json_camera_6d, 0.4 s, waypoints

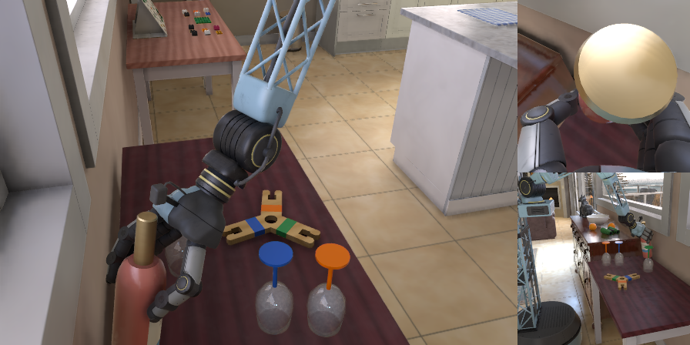R -176 177 677, -57 82 -7, -66 -40 64, 67, tips 0 -47 175, 30 36 178, 0 44 178, -30 37 177. Camera 695, 0 -84 -54
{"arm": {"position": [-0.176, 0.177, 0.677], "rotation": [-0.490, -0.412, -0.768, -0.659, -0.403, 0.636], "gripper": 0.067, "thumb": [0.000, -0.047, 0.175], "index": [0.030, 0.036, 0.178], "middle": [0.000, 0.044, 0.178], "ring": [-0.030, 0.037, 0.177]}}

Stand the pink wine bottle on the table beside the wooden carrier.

{"arm": {"position": [-0.141, 0.139, 0.694], "rotation": [-0.528, -0.406, -0.746, -0.613, -0.425, 0.666], "gripper": 0.052, "thumb": [0.000, -0.024, 0.171], "index": [0.030, 0.028, 0.176], "middle": [0.000, 0.025, 0.175], "ring": [-0.030, 0.028, 0.176]}}
